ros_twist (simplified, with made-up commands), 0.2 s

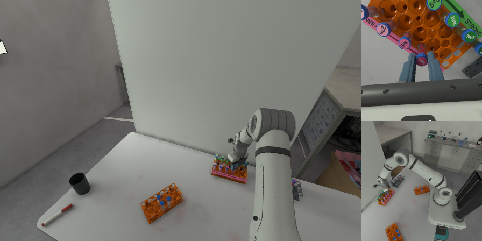R 655 -44 112, 1 0 -100, 56 -83 0, 19. Base. Camera 11 166 872, 81 14 -57, 18 -98 0

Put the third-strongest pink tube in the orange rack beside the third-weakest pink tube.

twist: {linear: {x: 0.000, y: 0.000, z: -0.057}, angular: {x: 0.00, y: 0.00, z: 0.00}}
gripper: {position: 0.014}
cmd_vel: {linear: {x: 0.000, y: 0.000}, angular: {z: 0.00}}
